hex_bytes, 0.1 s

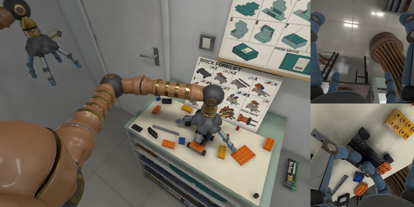R 177 695 430, 0 100 0, -59 0 -80, 11, tips 0 -16 163, 146 0 158, 0 15 163, -146 0 157. L -550 413 689, 0 100 0, 96 0 29, 195, tips 0 110 179, 110 0 179, 0 -110 179, -110 0 179. Base. Camera 748, -6 71 70, 100 9 0

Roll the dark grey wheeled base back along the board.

800800800800800800E6C800800800800800800800800800800800800800800800800800800000800800800800800800800800800800800800800800800
